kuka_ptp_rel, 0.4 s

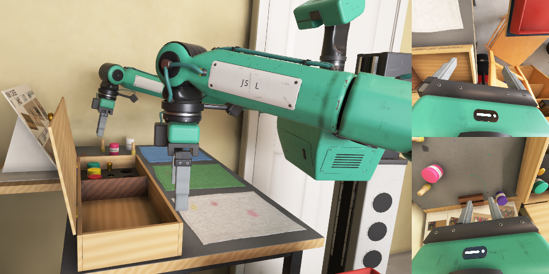R joints 86 31 -72 69 76 -92 23, 767 -233 122, 19 4 -98, -22 97 0, 38. L joints 103 69 -92 108 98 -98 40, 526 399 150, 0 0 -100, 0 100 0, 110. Torso joints 559. Base. Camera 566 925 351, -15 -97 -20, -99 14 6

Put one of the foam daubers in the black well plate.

R: PTP_REL {A1 0.65, A2 1.69, A3 0.57, A4 -7.78, A5 1.11, A6 -3.56, A7 -9.33}
R: GRIP(35.1)
